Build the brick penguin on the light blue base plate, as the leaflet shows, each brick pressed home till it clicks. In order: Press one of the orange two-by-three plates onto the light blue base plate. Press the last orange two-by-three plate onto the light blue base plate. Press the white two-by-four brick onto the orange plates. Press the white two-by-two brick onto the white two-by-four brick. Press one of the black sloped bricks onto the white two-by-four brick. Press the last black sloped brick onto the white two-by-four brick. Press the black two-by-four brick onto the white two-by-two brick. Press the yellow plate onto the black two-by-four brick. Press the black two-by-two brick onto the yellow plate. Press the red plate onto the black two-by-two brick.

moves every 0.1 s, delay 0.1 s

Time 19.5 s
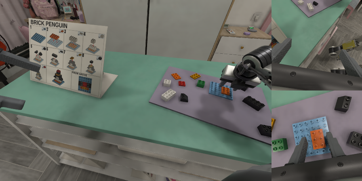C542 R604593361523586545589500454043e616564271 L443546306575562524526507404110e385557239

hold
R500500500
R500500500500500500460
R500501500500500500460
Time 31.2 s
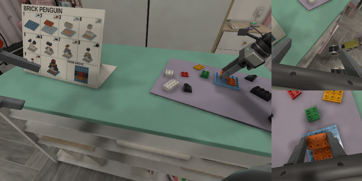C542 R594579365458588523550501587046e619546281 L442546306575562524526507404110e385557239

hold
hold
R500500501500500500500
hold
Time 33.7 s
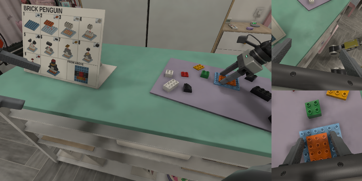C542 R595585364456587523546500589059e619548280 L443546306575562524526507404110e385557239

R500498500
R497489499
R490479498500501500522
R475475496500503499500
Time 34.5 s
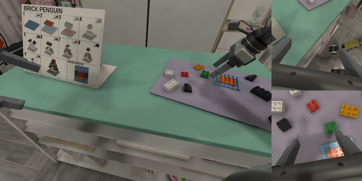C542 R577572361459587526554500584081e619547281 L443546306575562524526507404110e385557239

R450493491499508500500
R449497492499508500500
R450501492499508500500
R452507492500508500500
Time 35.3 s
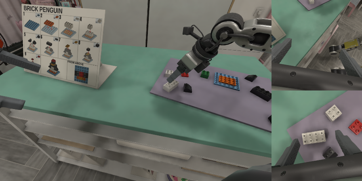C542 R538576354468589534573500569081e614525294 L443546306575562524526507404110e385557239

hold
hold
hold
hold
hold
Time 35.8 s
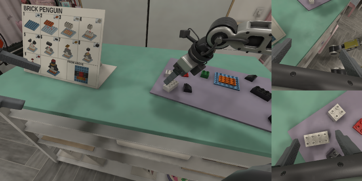C542 R537577354468589534573500568081e614524294 L443546306575562524526507404110e385557239

R498511500500501500500
R496522499
R497521498500501500500e499503503
R499514499
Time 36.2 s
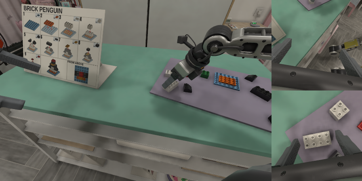C542 R536583354469589534574500567081e613525295 L443546306575562524526507404110e385557239

R500507500
hold
hold
R500500500500500500486
hold
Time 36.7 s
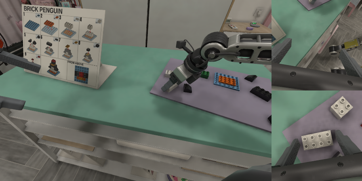C542 R536585354469589534574500567081e613525296 L443547306575562524526507404110e385557239

R500501500
hold
hold
R500500500500500500460
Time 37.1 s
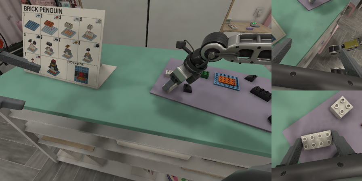C542 R536585354469589534574500567067e613525296 L443547306575562524526507404110e385557239

R500500500500500500460
R500498500500500500490
R501492500500500500490
R504484501500501500490
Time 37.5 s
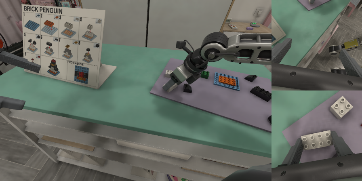C542 R536585354469589534574500567062e613525295 L443547306575562524526507404110e385557239

R512477503500508500500
R521475505500515500500
R529479505500518500500
R534485506500518500500
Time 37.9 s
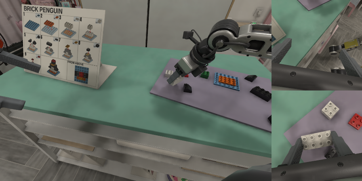C542 R543575355474588539583500556062e616530291 L443547306575562524526507404110e385557239

R536490507500518499500
R537494507500519499500
R538497507500519499500
R538500506500519500500
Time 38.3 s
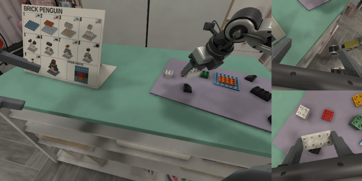C542 R559571358486588544595500531062e618540286 L443547306575562524526507404110e385557239

R538501506500519500500
R538503506500518499500e502511491
R538504506500518499500
R538506506500519499500
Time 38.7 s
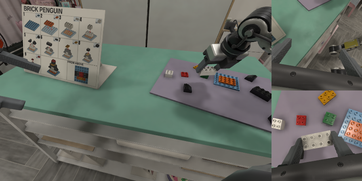C542 R575572361498588547600500503062e619546281 L443547306575562524526507404110e385557239

R537506506500519500500
R536507505500518500500
R535509504500518500500
R532509504500518499500
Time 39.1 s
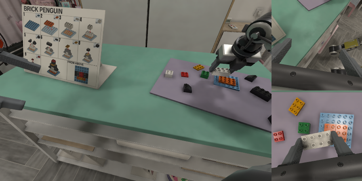C542 R591575363511589545597500476062e619550279 L443547306575562524526507404110e385557239

R525508503500516499500
R517507502500513500500
R509504501500508500500
hold
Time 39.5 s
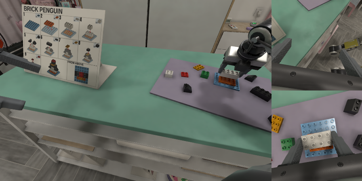C542 R601578364521589541589500455062e619550279 L443547306575562524526507404110e385557239

hold
R500504500
R500507500
R500508500
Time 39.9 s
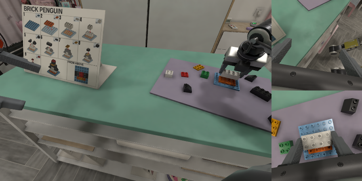C542 R601580364522589541589500454062e619550279 L443547306575562524526507404110e385557239

R500507500
R500510499
R500513499498500500500e501498499
R500519498e501497499
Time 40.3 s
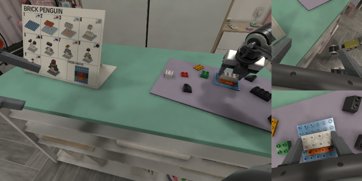C542 R602581365522588542589500454062e620550279 L443547306575561525526507404110e385557239

R501524498496500501500
hold
hold
R501519498496500501500
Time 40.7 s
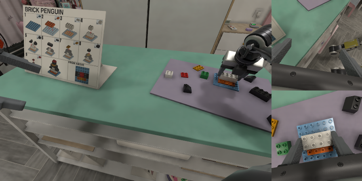C542 R602582365522588542589500454062e620550279 L443547306575561525526507404110e385558239

R500514498497500501500
R500513499
hold
hold
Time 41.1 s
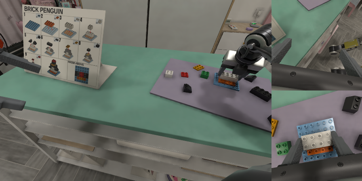C542 R602582365522588542589500454062e620550279 L443547306575561525526507404110e385558239

hold
R500505499498500501500
R500498500499499501500
R499497500
R499498500
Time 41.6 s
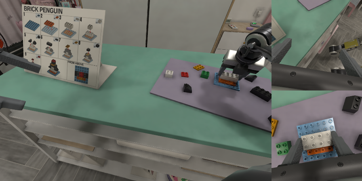C542 R601581364521589541589500455062e619550278 L443547306575562524526507404110e385557239

R499501499
R500505500
R500510500499500500500
R501515499498500500500
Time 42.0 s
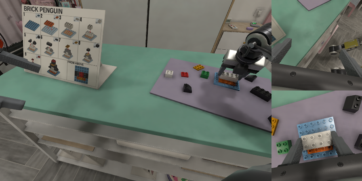C542 R601581365521588542589500455062e619550279 L443547306575562525526507404110e385557239

R501520498497500501500
R501525498495500502500
R501526498
R501525498
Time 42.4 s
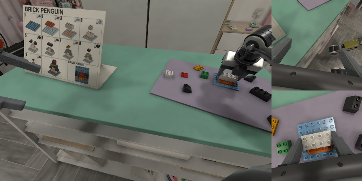C542 R601582365522588543589500454062e620550279 L443547306575561525526507404110e385558239

R501520498495500502500
R501515498496500502500
R501514499
R501514499497500501500
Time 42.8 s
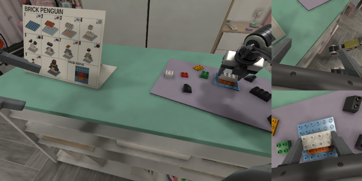C542 R601582365522588543589500454062e620551279 L443547306575561525526507404110e385558239

hold
hold
R500506499
R500499500498500501500
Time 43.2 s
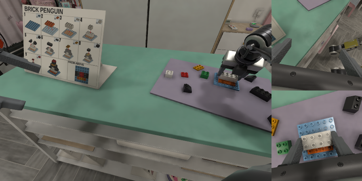C542 R601582365522588543589500454062e620550279 L443547306575561525526507404110e385558239

R500497500
R501498501
R501501501
R501505501
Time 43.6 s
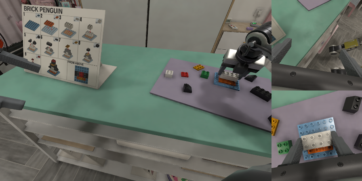C542 R601581365521589541589500454062e619550279 L443547306575562524526507404110e385557239

R500510500
R500514499499500501500
R500519498497500501500
R500523498495500501500
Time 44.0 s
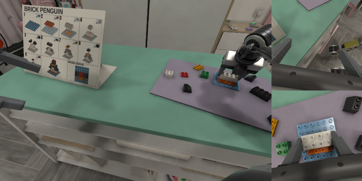C542 R602582365522588542589500454062e620550279 L443547306575561525526507404110e385557239

R500521498
hold
R500516498496500501500
R500511498497500501500
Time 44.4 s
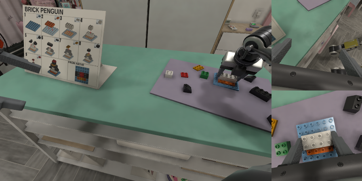C542 R602583366522588542589500454062e620551279 L443547306575561525526507404110e385558239

R500510499
hold
hold
hold
R500505499499500501500
